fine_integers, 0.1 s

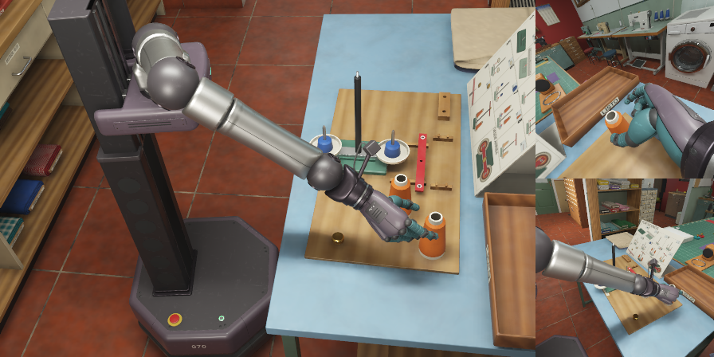R 646 -404 127, 74 27 -62, 34 -94 0, 45, tips 15 5 124, 15 88 126, 6 43 75, -10 40 66, -21 39 59. Base. Camera 465 -1248 1186, -10 68 -73, 99 3 -11
64637,-40364,12719,-26532,-4678,-12883,4518,1512,537,12445,1485,8792,12574,622,4318,7475,-964,4025,6617,-2080,3885,5916,0,0,0

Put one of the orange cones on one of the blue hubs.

64721,-40426,12416,-26500,-4626,-12977,4546,1517,503,12444,1479,8809,12573,623,4320,7486,-969,4031,6637,-2050,3880,5903,2,0,-1
